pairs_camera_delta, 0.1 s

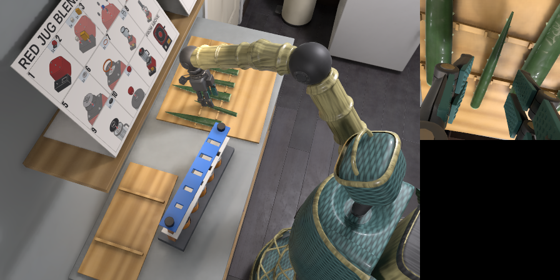R -3 -173 1597, 28 53 80, 30 -84 45, 48. Base. Camera 2223, 0 -52 -86

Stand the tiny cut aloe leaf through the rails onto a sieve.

position x=-2 y=-3 z=+3 rotation rx=-2.4 ry=-0.1 rz=+1.2 | base forward=+0 left=+0 turn_left=+0.0
